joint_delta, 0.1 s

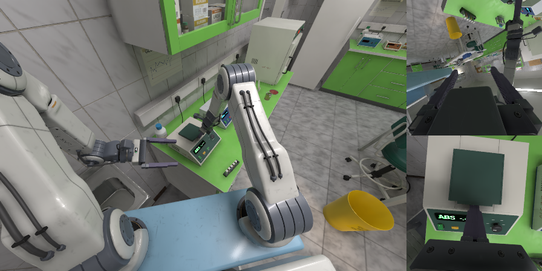R joints -3 58 97 63 16 79, 796 -94 967, 27 27 -92, 71 -71 0, 0. L joints 20 28 145 71 72 -7, 536 44 1204, 5 -94 -34, 97 -3 23, 80. Torso joints 896. Camera 236 -14 1634, 64 -12 -76, -18 -98 0

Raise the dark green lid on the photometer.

R487480480397516619500 L402501471514464470500
